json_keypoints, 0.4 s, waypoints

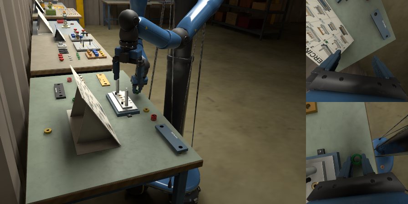R 135 -198 37, -31 -31 -90, -70 71 0, 29. L 639 -3 326, 0 0 -100, 0 100 0, 94. Base. Camera 1475 423 691, -84 -32 -44, -38 93 5
{"right": {"points": [172.4, -161.3, 145.1, 152.1, -215.6, 37.3, 117.8, -181.1, 37.3]}, "left": {"points": [638.9, -3.2, 445.8, 638.9, 53.7, 325.7, 638.9, -60.3, 325.8]}, "base": [0.0, 0.0, 0.000]}

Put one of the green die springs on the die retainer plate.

{"right": {"points": [211.4, -144.5, 233.4, 208.2, -188.1, 121.2, 189.4, -181.2, 120.9]}, "left": {"points": [638.5, -3.4, 445.9, 638.6, 53.6, 325.9, 638.6, -60.4, 325.9]}, "base": [-0.1, 0.0, 0.000]}
